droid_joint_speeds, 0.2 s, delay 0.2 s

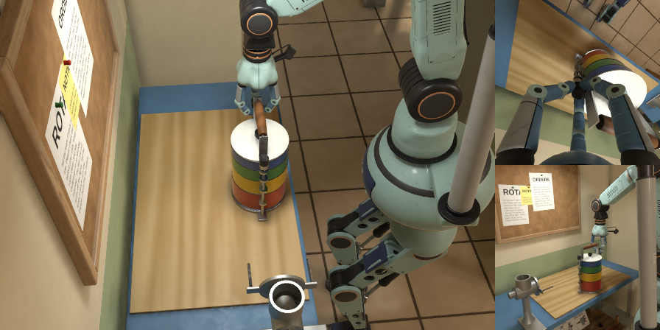R joints -6 -1 117 -1 56 -92, 362 35 222, 1 0 -100, -14 99 0, 11, tips 0 -12 144, 13 5 144, -11 9 145. Torso joints 280. Base. Camera 334 947 1095, 3 -64 -76, -100 -5 0

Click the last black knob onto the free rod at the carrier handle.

[0.00, 0.00, 0.00, 0.00, 0.00, 0.00, 0.75, 0.000, 0.000, 0.000, 0.000, 0.000, 0.000, -0.002, -0.005, 0.003, 0.000, 0.000, 0.000, 0.00]
